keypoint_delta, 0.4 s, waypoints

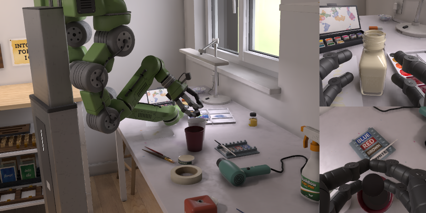R 131 472 1588, 69 71 -16, -32 11 -94, 0, tips 18 -9 140, 18 3 138, -18 21 146, -18 -22 146. L 63 607 2060, 17 18 97, 98 0 -17, 57, tips 18 37 147, 18 -37 147, -18 -37 147, -18 37 147. Base. Camera 649, -1 27 96, 100 5 0

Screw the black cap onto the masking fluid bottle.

R500500501504498513494501485t500496501i500504502m500482494r500518493 L501500501486501502513501497t500492500i500508500m500508500r500492500 B500500500
